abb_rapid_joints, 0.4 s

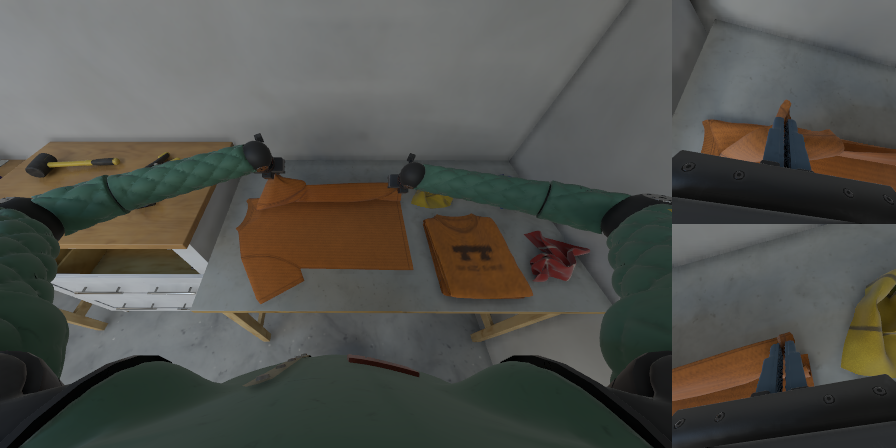R joints 64 50 -89 103 -148 58 -109, 846 -259 885, 62 0 -79, 0 -100 0, 5. L joints 62 51 -78 111 36 -68 66, 827 236 976, 62 0 -79, 0 -100 0, 3. Torso joints 803. Base. Head 0 53. Camera 139 0 1553, 60 0 -80, 0 -100 0
T_ROB_R: MoveAbsJ [64.1,50.3,-88.7,103.3,-148.2,57.8,-109.4], vmax, fine, tool0;
T_ROB_R: g_MoveTo 5.5;
T_ROB_L: MoveAbsJ [62.4,51.4,-78.4,111.0,35.7,-68.0,66.4], vmax, fine, tool0;
T_ROB_L: g_MoveTo 3.5;
Set_torso [802.6];
Set_base [0.0,0.0,0.0];
Set_head [0.0,52.7];

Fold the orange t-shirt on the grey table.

T_ROB_R: MoveAbsJ [65.0,49.0,-88.2,100.6,-147.2,56.9,-110.8], vmax, fine, tool0;
T_ROB_R: g_MoveTo 7.0;
T_ROB_L: MoveAbsJ [63.8,48.8,-76.8,105.7,37.3,-66.9,63.0], vmax, fine, tool0;
T_ROB_L: g_MoveTo 1.3;
Set_head [-0.1,52.6];
